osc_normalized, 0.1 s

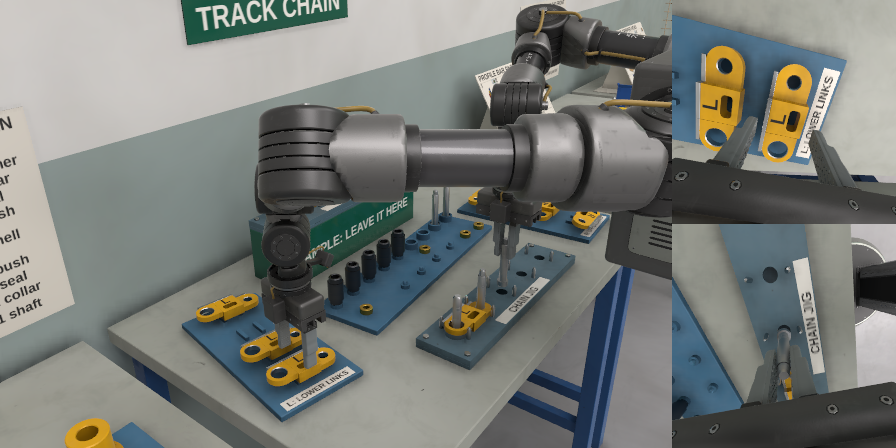R 380 -22 114, 0 0 -100, -100 -5 0, 15. L 510 418 67, 0 -1 -100, -99 13 0, 62. Base. Camera -113 947 667, 64 -65 -42, -73 -68 -4

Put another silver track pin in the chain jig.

[-0.001, -0.002, -0.001, 0.000, 0.000, 0.000, 1.00, 0.002, 0.001, 0.002, 0.000, 0.000, 0.000, -0.12, 0.000, 0.000, 0.000]
